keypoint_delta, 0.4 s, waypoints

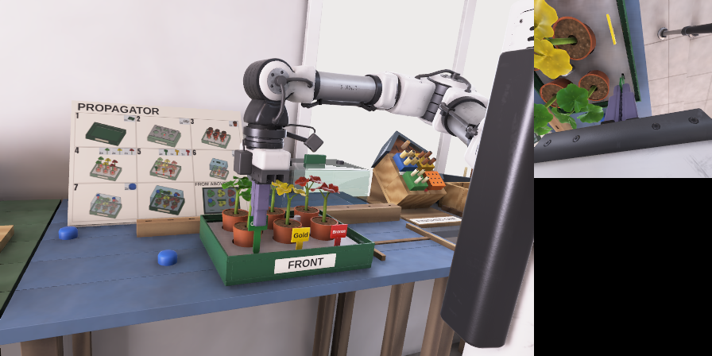R 1 194 574, 0 100 -1, 38 -1 -93, 2. Base. Camera 301, 2 21 98, 100 -8 0

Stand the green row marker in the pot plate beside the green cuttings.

R500511500502499496499499504 B500500500
